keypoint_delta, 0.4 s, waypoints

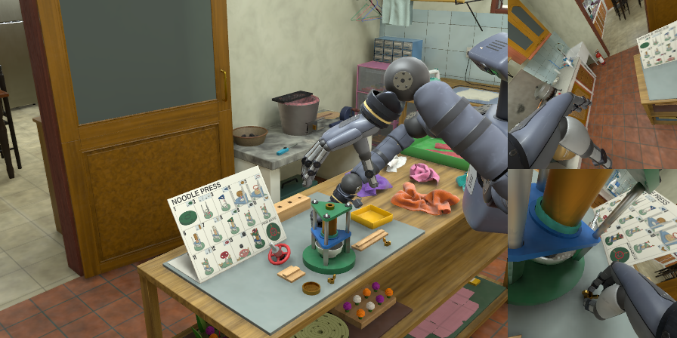R 209 951 1695, -4 100 1, -97 -4 -23, 4, tips 15 33 124, 16 60 125, 7 45 63, -10 43 56, -22 42 51. L 149 399 930, 0 100 0, 97 0 -26, 96, tips 15 12 123, 21 -106 124, 4 -106 125, -13 -107 122, -28 -104 102. Base. Camera 978, -1 37 93, 100 3 0

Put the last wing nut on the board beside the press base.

R500502500511500503490500498t500490500i499509500m500500502r500500501l501499501 L499500500 B500500500
